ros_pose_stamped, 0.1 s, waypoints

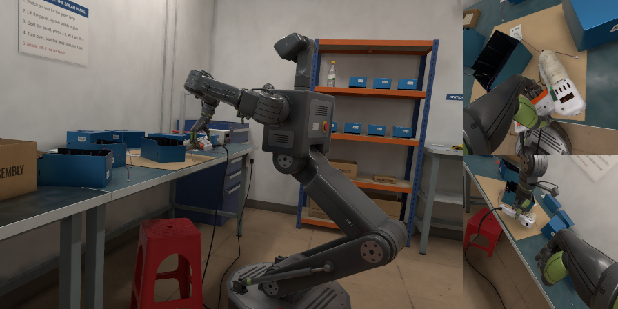R 476 -253 912, 7 10 -99, 64 76 12, 0, tips 21 44 80, 18 48 124, 6 43 75, -10 40 66, -22 39 60. L 531 -4 796, -15 -35 -92, -59 -72 37, 50, tips 15 -14 125, 21 -79 126, 3 -78 126, -12 -78 122, -28 -71 109. Base. Camera -616 1268 965, 60 -79 -12, -79 -61 7
right_pose: {position: {x: 0.4757, y: -0.2533, z: 0.9119}, orientation: {x: 0.344, y: 0.937, z: 0.060, w: 0.015}}
right_gripper: {position: 0.0000}
right_thumb: {thumb_x: 0.0207, thumb_y: 0.0440, thumb_z: 0.0804}
right_index: {index_x: 0.0176, index_y: 0.0476, index_z: 0.1245}
right_middle: {middle_x: 0.0060, middle_y: 0.0435, middle_z: 0.0745}
right_ring: {ring_x: -0.0099, ring_y: 0.0399, ring_z: 0.0664}
right_little: {little_x: -0.0223, little_y: 0.0388, little_z: 0.0596}
left_pose: {position: {x: 0.5307, y: -0.0041, z: 0.7963}, orientation: {x: 0.926, y: -0.323, z: -0.014, w: 0.194}}
left_gripper: {position: 0.0495}
left_thumb: {thumb_x: 0.0150, thumb_y: -0.0140, thumb_z: 0.1248}
left_index: {index_x: 0.0209, index_y: -0.0789, index_z: 0.1261}
left_middle: {middle_x: 0.0034, middle_y: -0.0782, middle_z: 0.1256}
left_ring: {ring_x: -0.0123, ring_y: -0.0777, ring_z: 0.1219}
left_little: {little_x: -0.0278, little_y: -0.0711, little_z: 0.1093}
base: {forward: 0.0000, left: 0.0000, turn_left: 0.000}

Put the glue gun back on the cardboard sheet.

right_pose: {position: {x: 0.4757, y: -0.2532, z: 0.9115}, orientation: {x: 0.342, y: 0.938, z: 0.061, w: 0.016}}
right_thumb: {thumb_x: 0.0210, thumb_y: 0.0445, thumb_z: 0.0807}
right_index: {index_x: 0.0176, index_y: 0.0472, index_z: 0.1246}
right_middle: {middle_x: 0.0059, middle_y: 0.0432, middle_z: 0.0746}
right_ring: {ring_x: -0.0097, ring_y: 0.0394, ring_z: 0.0671}
right_little: {little_x: -0.0222, little_y: 0.0390, little_z: 0.0597}
left_pose: {position: {x: 0.5248, y: 0.0007, z: 0.7625}, orientation: {x: 0.928, y: -0.369, z: 0.001, w: 0.046}}
left_gripper: {position: 0.0338}
left_thumb: {thumb_x: 0.0146, thumb_y: -0.0287, thumb_z: 0.1229}
left_index: {index_x: 0.0214, index_y: -0.0706, index_z: 0.1246}
left_middle: {middle_x: 0.0038, middle_y: -0.0713, middle_z: 0.1241}
left_ring: {ring_x: -0.0119, ring_y: -0.0763, ring_z: 0.1216}
left_little: {little_x: -0.0281, little_y: -0.0718, little_z: 0.1093}
base: {forward: 0.0000, left: 0.0003, turn_left: 0.000}
